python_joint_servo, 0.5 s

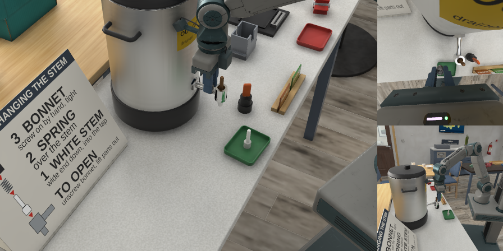R joints -14 24 27 93 -12 66 23, 481 288 209, 0 -1 -100, 36 -93 1, 16. Torso joints 417. Camera -207 962 1105, 51 -45 -73, -66 -76 1
arm.servo_j([-0.250, 0.417, 0.471, 1.622, -0.210, 1.156, 0.407])
arm.gripper.move(0.016)
torso.move(0.417)

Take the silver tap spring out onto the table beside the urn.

arm.servo_j([-0.346, 0.559, 0.428, 1.720, -0.286, 0.927, 0.526])
arm.gripper.move(0.010)
